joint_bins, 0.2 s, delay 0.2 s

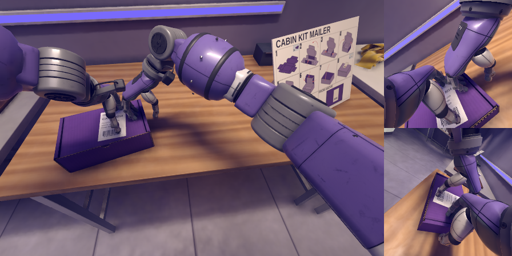R joints 103 -1 -65 59 83 -75 -40, 545 145 92, -2 -5 -100, -4 100 -5, 48, tips 15 15 124, 20 78 126, 4 78 125, -12 79 122. L joints -22 133 36 120 57 -53 100, 527 219 101, -2 -4 -100, -97 -26 3, 80, tips 15 0 125, 21 -94 125, 5 -94 126, -13 -94 122. Torso joints 353. Base. Head 0 49. Camera 184 -1 449, 65 0 -76, 0 -100 0

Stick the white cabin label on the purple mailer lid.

130 129 129 131 129 125 131 153 128 128 128 128 128 128 128 128 128 128 128 128 136 124 127 132 134 126 122 210 128 128 128 128 128 128 128 128 128 128 128 128 128 128 128 128 128 128
